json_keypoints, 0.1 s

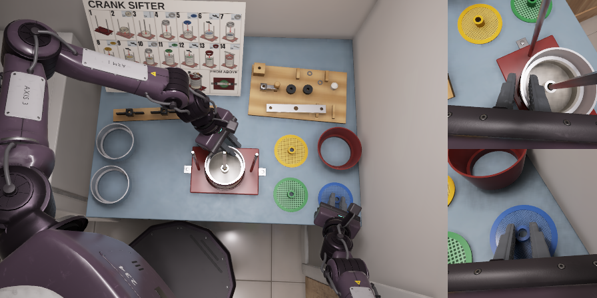R 592 -144 21, 63 32 -71, 45 -89 -1, 20. L 458 153 93, 17 -55 -82, -96 -29 -1, 18. Base. Camera 272 -22 1109, 16 18 -97, 75 -66 0
{"right": {"points": [516.2, -182.4, 105.5, 583.0, -126.3, 20.8, 600.7, -161.7, 20.5]}, "left": {"points": [436.9, 218.8, 191.0, 439.4, 147.9, 92.4, 476.0, 158.8, 92.8]}, "base": [0.0, 0.0, 0.000]}

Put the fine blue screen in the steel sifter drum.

{"right": {"points": [515.8, -182.4, 105.6, 586.9, -135.0, 20.7, 595.9, -152.9, 20.6]}, "left": {"points": [430.5, 237.4, 214.2, 436.5, 167.6, 115.0, 472.5, 180.2, 115.6]}, "base": [0.1, -0.1, 0.000]}
